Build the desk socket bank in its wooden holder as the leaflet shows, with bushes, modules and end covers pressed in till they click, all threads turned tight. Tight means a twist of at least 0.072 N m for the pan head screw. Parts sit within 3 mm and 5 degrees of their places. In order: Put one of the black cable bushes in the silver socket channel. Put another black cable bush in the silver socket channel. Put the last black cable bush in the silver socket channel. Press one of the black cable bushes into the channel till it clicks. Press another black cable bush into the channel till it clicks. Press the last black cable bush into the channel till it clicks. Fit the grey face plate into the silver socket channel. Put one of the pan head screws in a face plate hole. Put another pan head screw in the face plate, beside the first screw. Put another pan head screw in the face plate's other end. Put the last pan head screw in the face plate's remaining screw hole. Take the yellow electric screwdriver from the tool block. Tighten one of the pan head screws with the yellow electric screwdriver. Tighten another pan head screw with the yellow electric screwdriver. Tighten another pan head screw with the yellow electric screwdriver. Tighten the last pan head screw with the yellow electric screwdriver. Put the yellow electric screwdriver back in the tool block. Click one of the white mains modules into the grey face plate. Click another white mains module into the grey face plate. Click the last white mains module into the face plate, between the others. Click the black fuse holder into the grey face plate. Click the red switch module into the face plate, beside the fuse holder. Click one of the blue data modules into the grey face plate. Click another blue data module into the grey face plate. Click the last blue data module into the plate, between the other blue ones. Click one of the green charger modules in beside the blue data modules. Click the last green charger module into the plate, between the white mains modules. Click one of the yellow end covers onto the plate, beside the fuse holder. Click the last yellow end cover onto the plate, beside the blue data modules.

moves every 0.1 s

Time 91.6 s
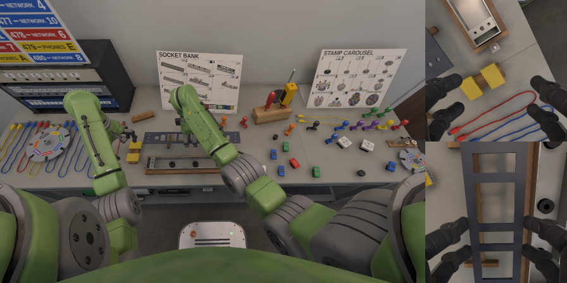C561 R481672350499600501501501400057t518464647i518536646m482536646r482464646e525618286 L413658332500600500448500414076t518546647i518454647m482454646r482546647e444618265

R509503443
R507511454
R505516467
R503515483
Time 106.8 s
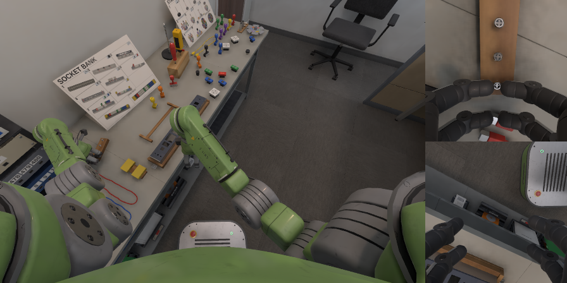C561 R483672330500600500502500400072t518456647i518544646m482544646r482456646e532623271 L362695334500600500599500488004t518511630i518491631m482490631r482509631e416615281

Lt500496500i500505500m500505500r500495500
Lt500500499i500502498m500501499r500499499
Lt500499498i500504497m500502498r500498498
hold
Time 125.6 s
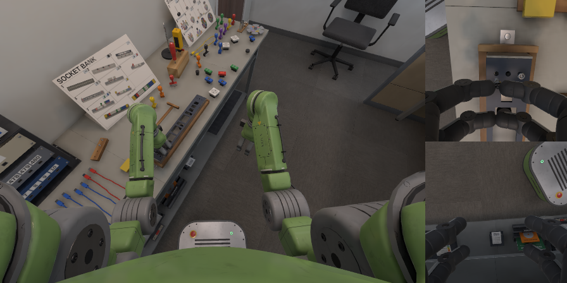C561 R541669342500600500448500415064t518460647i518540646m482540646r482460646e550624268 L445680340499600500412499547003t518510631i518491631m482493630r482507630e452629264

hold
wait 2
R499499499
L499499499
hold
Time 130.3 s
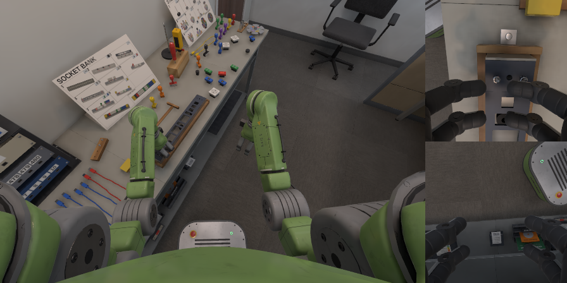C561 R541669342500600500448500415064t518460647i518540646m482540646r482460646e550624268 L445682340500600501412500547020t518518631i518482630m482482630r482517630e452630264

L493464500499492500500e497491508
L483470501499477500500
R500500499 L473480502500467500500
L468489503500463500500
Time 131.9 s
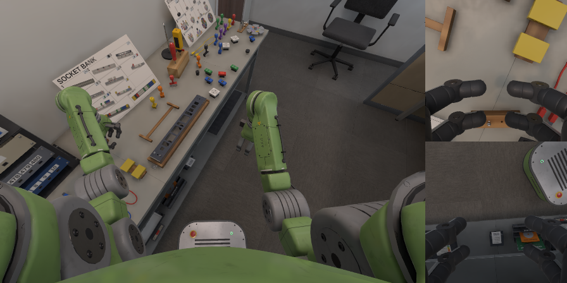C561 R541669342500600500448500415064t518460647i518540646m482540646r482460646e550624267 L393669346501600499492499400020t518518631i518482630m482482630r482517630e433615280

L466501502501463501500e482491511
L466502502500463501500e481490512
L466503503500463501500e480490512
L467504503501462501500e480489512
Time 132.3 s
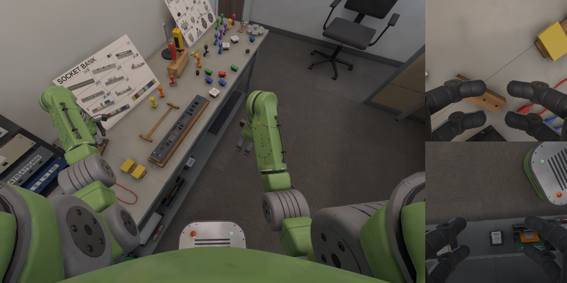C561 R541669342500600500448500415064t518460647i518540646m482540646r482460646e550623267 L379671348501600499544499410020t518518631i518482630m482482630r482517630e425610285

Re500499501 L469508503501462501500e480492510
L471514502501463501500
L477522501500463501500
L482527501501463501500
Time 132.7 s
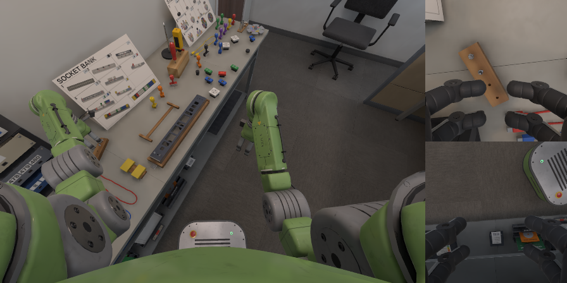C561 R541669342500600500448500415064t518460647i518540646m482540646r482460646e550623267 L367678349501600499584499446020t518518631i518482630m482482630r482518630e417607289

L488530501501464501500
L492530500501465501500
L496523500501473502500
L499511500501487501500
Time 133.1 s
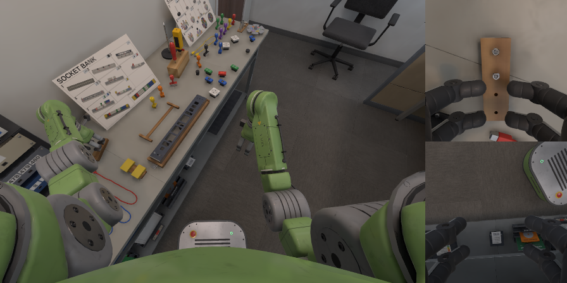C561 R541669342500600500448500415064t518460647i518540646m482540646r482460646e550623267 L364689349500600500599500487020t518518631i518482630m482482630r482518630e412606292

L501502500500497501500
hold
L502499499
L501504499
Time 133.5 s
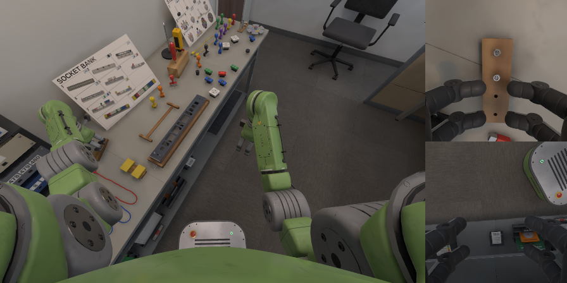C561 R541669342500600500448500415064t518460647i518540646m482540646r482460646e550623267 L364689349500600499599500488020t518518631i518482630m482482630r482518630e412606293

L501514499
L501516499
L501509499501500500500
hold
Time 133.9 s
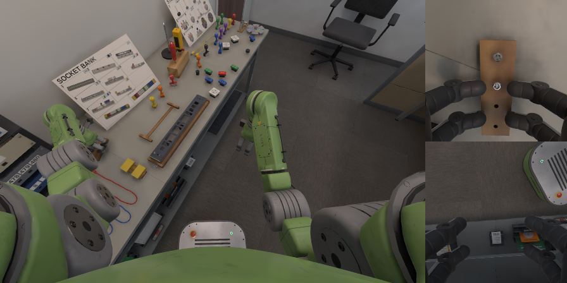C561 R541669342500600500448500415064t518460647i518540646m482540646r482460646e550623267 L364694349500600500599500488020t518518631i518482630m482482630r482518630e412607293

hold
hold
hold
hold
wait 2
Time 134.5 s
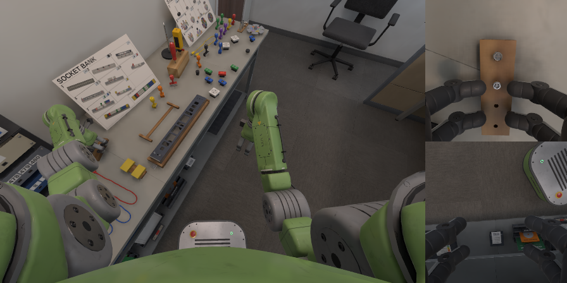C561 R541669342500600500448500415064t518460647i518540646m482540646r482460646e550623267 L363694349500600500599500488020t518518631i518482630m482482630r482518630e412608293

L502498499t500495500i500505500m500505500r500495500
hold
Lt500495500i500505500
Lt500497500i500505500m500505500r500495500
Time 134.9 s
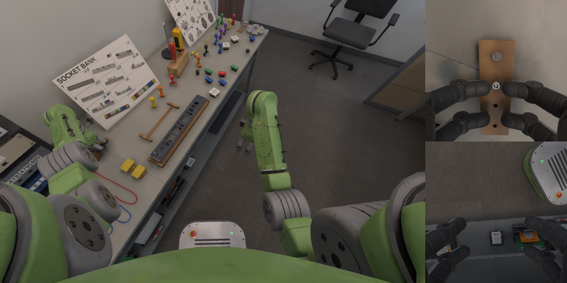C561 R541669342500600500448500415064t518460647i518540646m482540646r482460646e550623267 L364694349500600500599500488009t518512631i518487630m482487630r482513630e412608293

Lt500497500i500505500m500505500r500495500
Lt500497500i500505500m500505500r500495500
Lt500496500i500505500m500505500r500495500
Lt500501500i500499500m500505500r500495500
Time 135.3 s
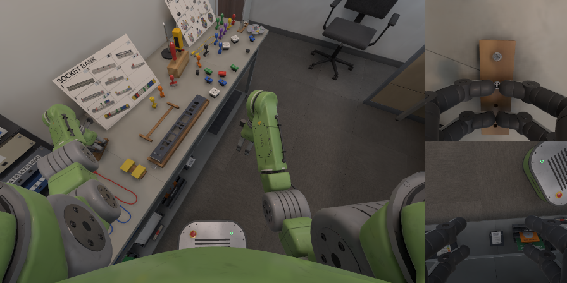C561 R541669342500600500448500415064t518460647i518540646m482540646r482460646e550623267 L364694349500600500599500488003t518510631i518491631m482493631r482507631e412608293

Lt500500499i500502499m500501500r500499500
Lt500498498i500504497m500502498r500498498
Li500504498
Lt500497499i500505498r500497498
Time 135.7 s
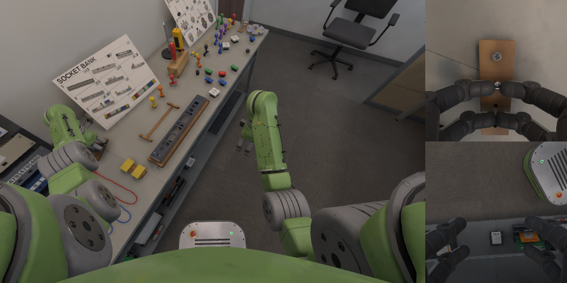C561 R541669342500600500448500415064t518460647i518540646m482540646r482460646e550623267 L364694349500600500599500488003t518510631i518491631m482493630r482506630e412608293

Lm500502499
Lr500498499
hold
hold
hold
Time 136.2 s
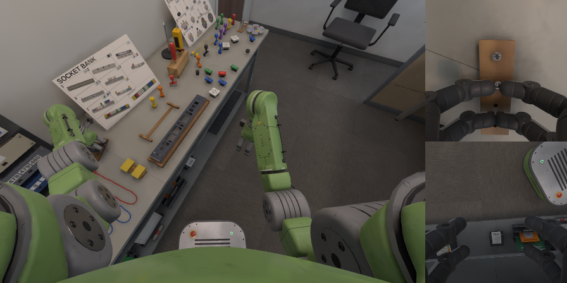C561 R541669342500600500448500415064t518460647i518540646m482540646r482460646e550623267 L364694349500600500599500488003t518510631i518491631m482493630r482506630e412608293

hold
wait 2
L501498499
L501495499
L501492499
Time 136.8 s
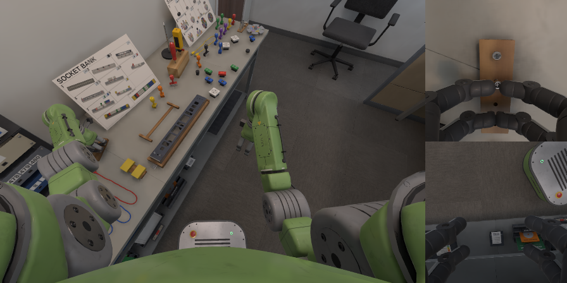C561 R541669342500600500448500415064t518460647i518540646m482540646r482460646e550623267 L364693349500600500599500488003t518510631i518491631m482493630r482506630e412608293

L501488499
L501476499
L503462498
L514453497500502500500
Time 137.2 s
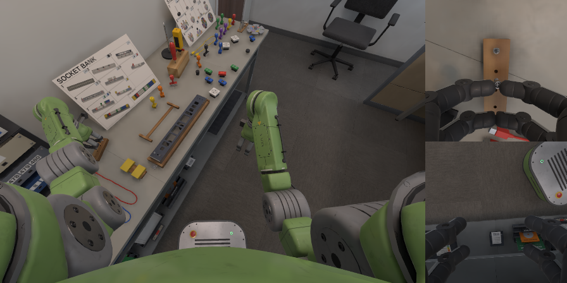C561 R541669342500600500448500415064t518460647i518540646m482540646r482460646e550623267 L364682349500600501599501487003t518510631i518491631m482493630r482506630e414606291

L528452495499504500500e521496488
Re500499501 L545464494499506500500e530503485
L558480492499508499500
L565492491499509499500
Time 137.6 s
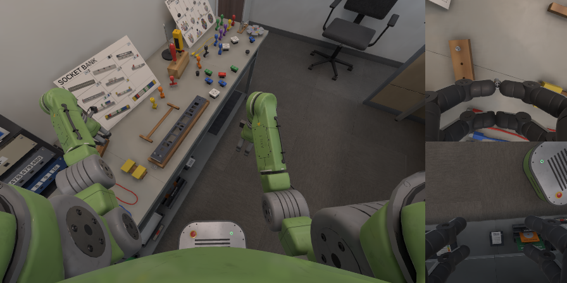C561 R541670342500600500448500415064t518460647i518540646m482540646r482460646e550624267 L383671347499600501598501478003t518510631i518491631m482493630r482506630e426608284

L566494491499509499500
L566497491499509499500
L566500491499508499500
L566502491499508499500
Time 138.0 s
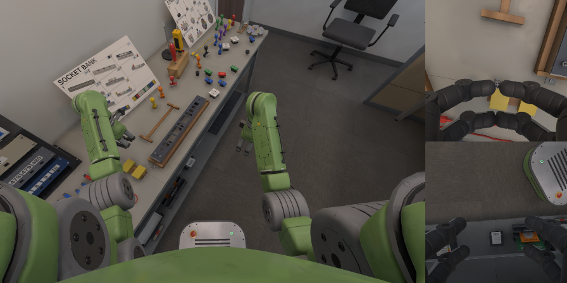C561 R541670342500600500448500415064t518460647i518540646m482540646r482460646e550624268 L410670343498600501594502466003t518510631i518491631m482493630r482506630e440611273

L566504491499509499500
L565506491499509498500e521508482
L562507491499508498500e517512484
Re500501501 L553507492499507499500e513511488
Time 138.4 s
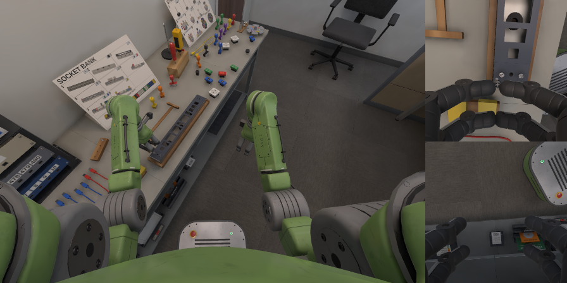C561 R541669343500600500448500415064t518460647i518540646m482540646r482460646e550623268 L436671340499600500589501455003t518510631i518491631m482493630r482506630e449613265

L541505494500506499500
L524504496
hold
L501500499
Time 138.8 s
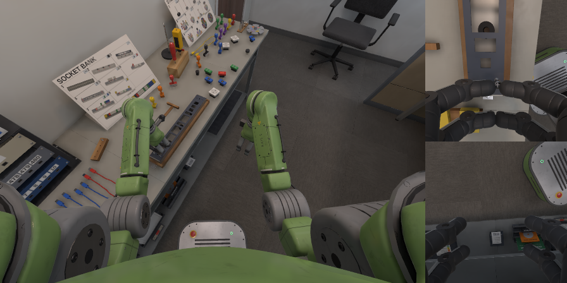C561 R541669343500600500448500415064t518460647i518540646m482540646r482460646e550623268 L444672339499600500588501452003t518510631i518491631m482493630r482506630e452614262

hold
hold
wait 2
L499500499
hold
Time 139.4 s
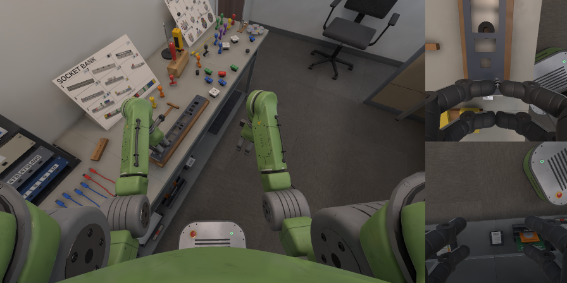C561 R541669343500600500448500415064t518460647i518540646m482540646r482460646e550623268 L444672339500600500588500452003t518510631i518491631m482493630r482506630e452614262

hold
hold
B502499500
B508495500
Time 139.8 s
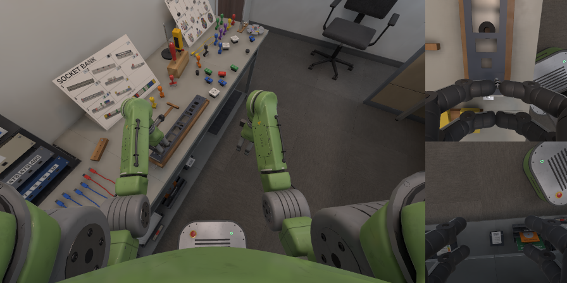C561 R541669343500600500448500415064t518460647i518540646m482540646r482460646e550623268 L444672339500600500588500452003t518510631i518491631m482493630r482506630e452614263

B517490501
B526485501
B534480501
B541475501
